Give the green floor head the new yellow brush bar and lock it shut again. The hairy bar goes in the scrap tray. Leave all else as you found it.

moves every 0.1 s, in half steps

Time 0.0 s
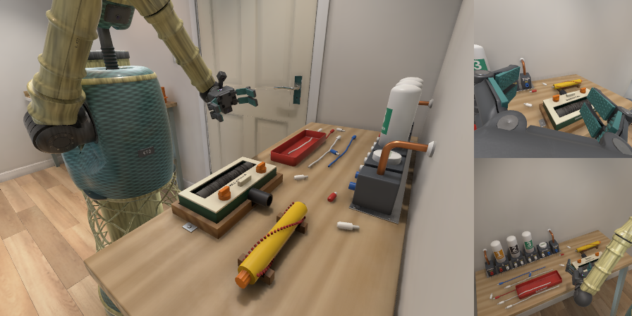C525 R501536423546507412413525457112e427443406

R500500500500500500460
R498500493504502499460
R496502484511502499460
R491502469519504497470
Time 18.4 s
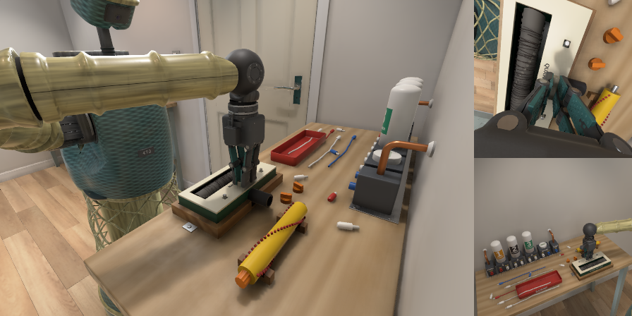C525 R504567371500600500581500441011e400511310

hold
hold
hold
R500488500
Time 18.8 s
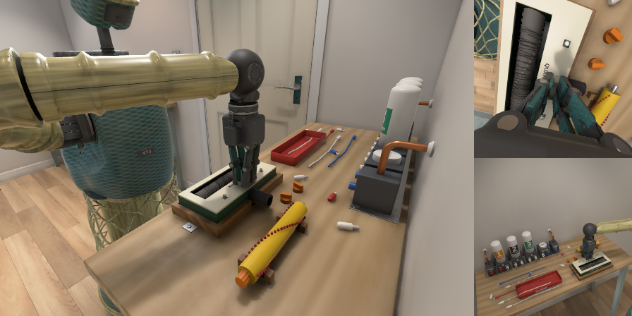C525 R504567371500600500581500441011e401511310

R498474500500502500500
R490462491500512500500
R480458481500522500500
R466466463500530500500e455488489
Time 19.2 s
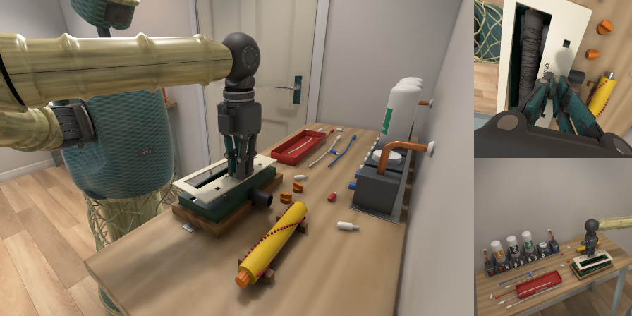C525 R502559368500600500574500432011e397507310

R455478450500536500500
R447490439500538500500
R444496436500538500500
R442500436501538502500
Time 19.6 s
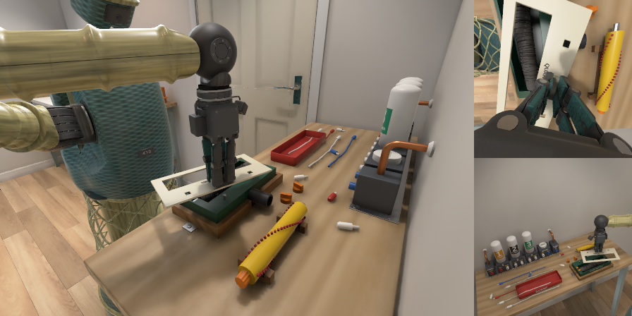C525 R490558355501600500552500414011e382506306

R440500435501538502500e424510481
R442498436500538500500
R444500436498538500500
R442498436500538502500
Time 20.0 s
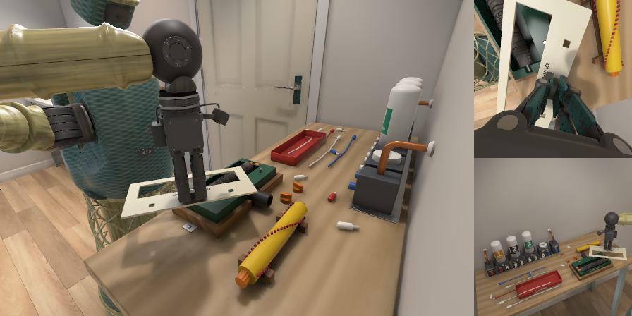C525 R478558341500600500525500403011e366508302

R442498436500538502500
R444498436500538500500e427514494
R444502436500538500500
R449512442500538502500
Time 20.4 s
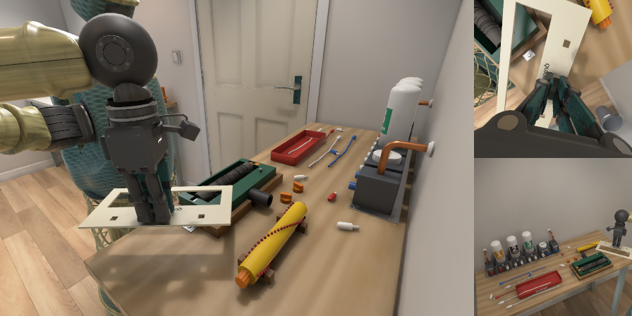C525 R465558327500600501497501400011e350510301

R458524452500538502500
R471546468500536500500
R483562479500536500500
R489570487500534500500e489532493
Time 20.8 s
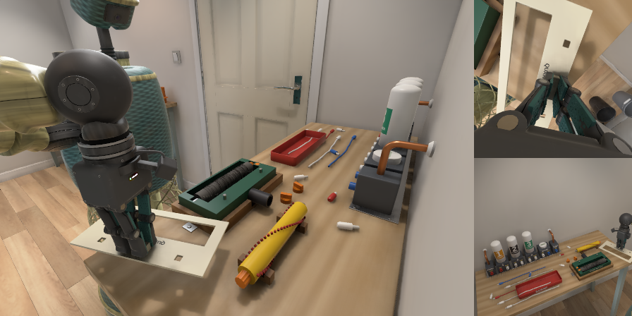C525 R460569320500600501470501405011e341514300

R494566492498530500500
R497552497500518500500
R498534500500508500500
R501516502
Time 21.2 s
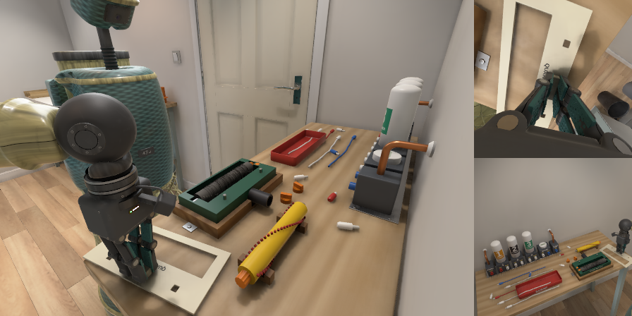C525 R459579319500600500459500409011e340519299

R501506502500500500522
hold
hold
hold
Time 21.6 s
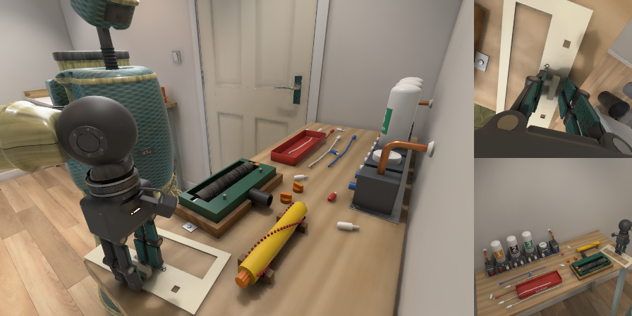C525 R459580319500600500459500409034e340519299

hold
hold
hold
R500482502497494497500
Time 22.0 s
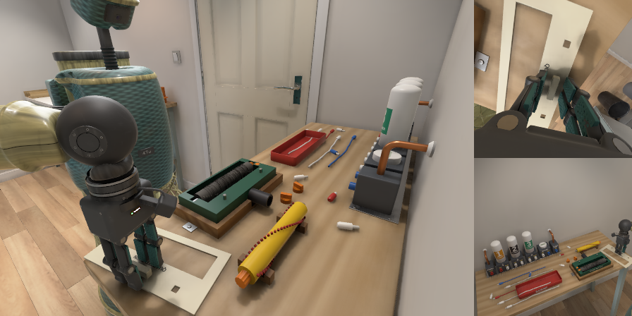C525 R459580319500600500459500409034e340519299

R501462502493488494500
R503436505489480493500
R506418508486472490506
R511414515486468488500e490474508
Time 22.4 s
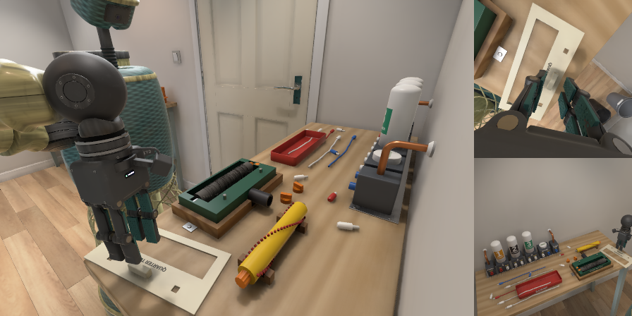C525 R460565320507599492475494403039e338514300

R513420524486468488500e496478507
R525444541484468490500e511478505
R536466561484468490500
R546484573488466491500
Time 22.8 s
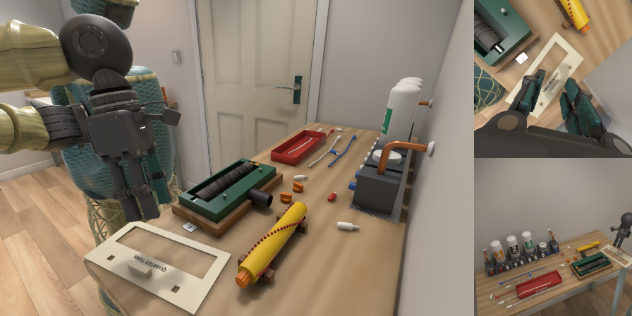C525 R466554330518597485498485401040e340509302

R547490578491464494500
R546496580492464498500
R544498579494464500500e564488501
R543500577497464503500
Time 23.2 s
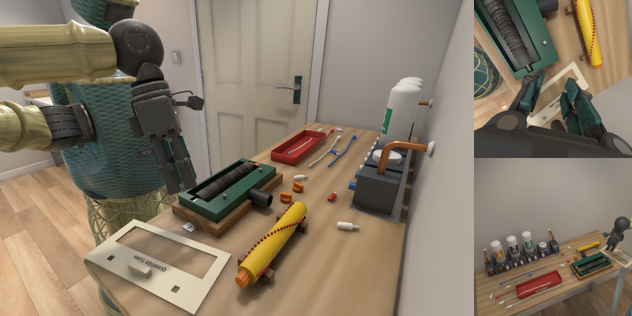C525 R475553347523596485524479405040e352505302

R540500570500464506500
R539500565502464509500
R537502565501464511500
R534504560503464513500
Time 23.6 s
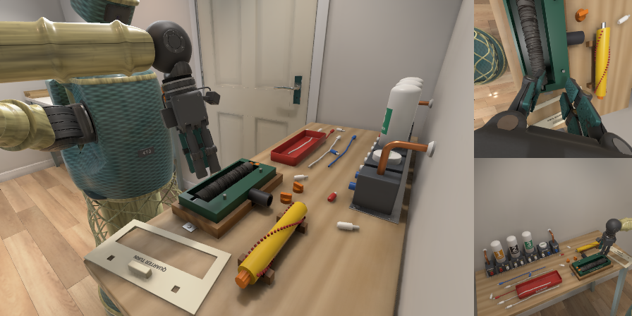C525 R483554362519598491550483415040e367502304

R531504557502466515500e571498512
R530504555504468517500e573502512
R528504552504468517500
R527504550504468517500
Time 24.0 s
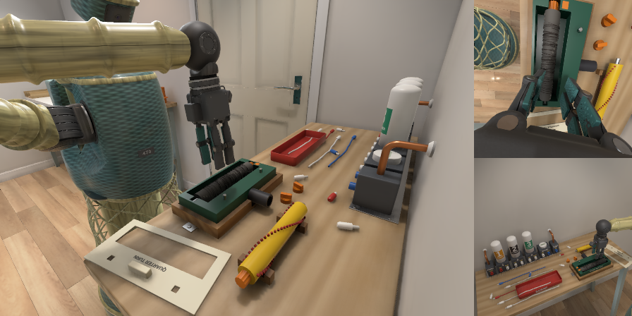C525 R489554373508600497571492430040e382501307

R524504545504472516500
R518502533503480511500
R511502521502486509500
R506500510
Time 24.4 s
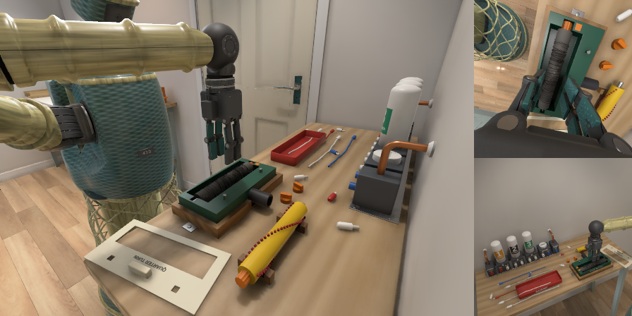C525 R493555380500600500580500441040e393501311

hold
hold
hold
hold
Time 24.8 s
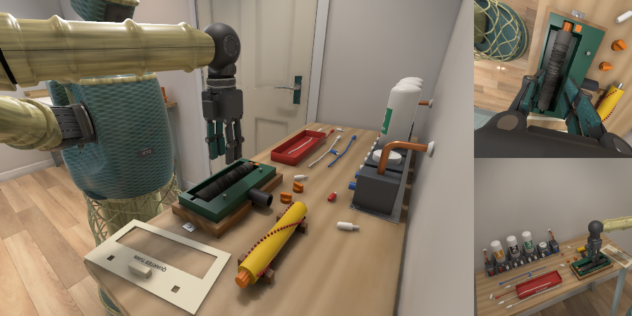C525 R493555380500600500580500440040e394501311

R500514502
R500530502
R500552500
R500562500e505536487
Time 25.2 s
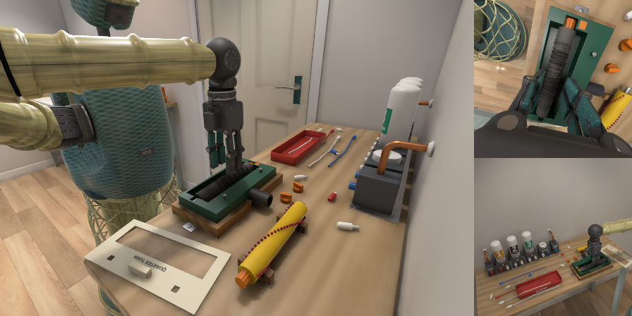C525 R493561380500600500580500440040e395503310

R500556500
R500542500
R500528502
R500520502
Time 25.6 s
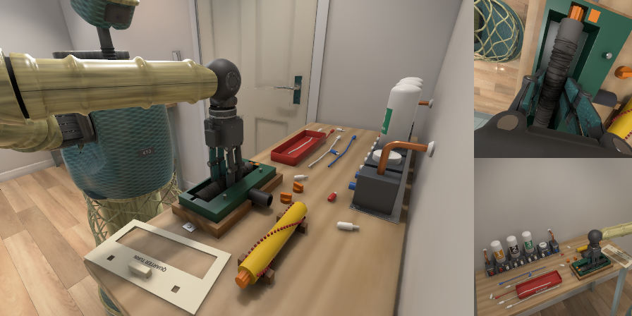C525 R493572380500600500580500440040e396509309

R500512500
hold
hold
R502500500500498500460
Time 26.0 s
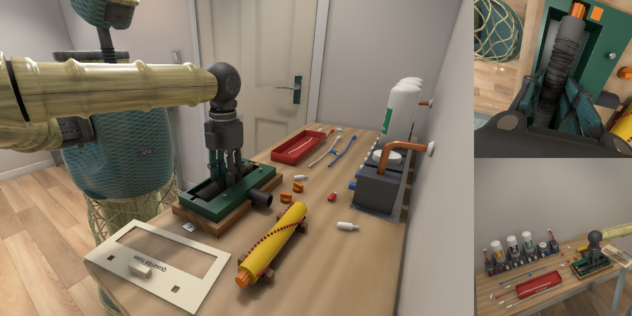C525 R493573380500600500580500441040e396509308

hold
R500500500500500500500
hold
hold
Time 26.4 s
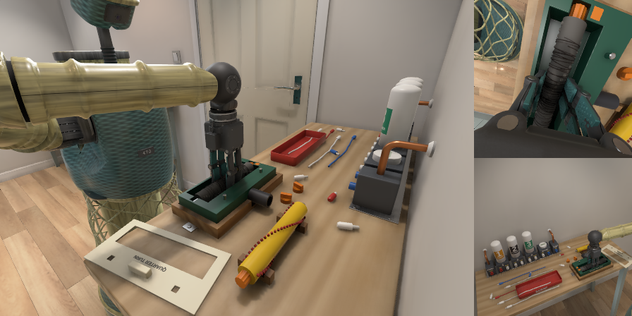C525 R493573380500600500581500441036e396510308

hold
R500480502
R501460502
R506438508495500495500
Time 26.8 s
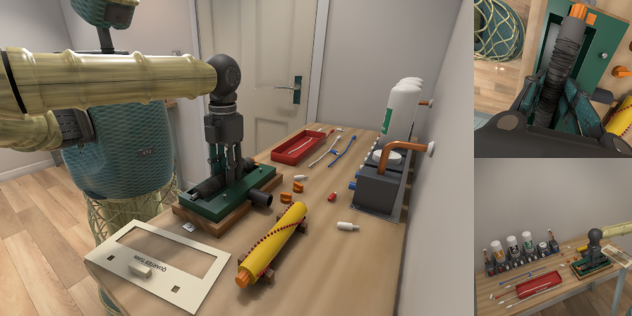C525 R493567380500600500581500441036e395508309

R514426518491500487500
R535434542486500482500e528452530
R556454564484500480500e555454543
R571474578483500479500e574458551
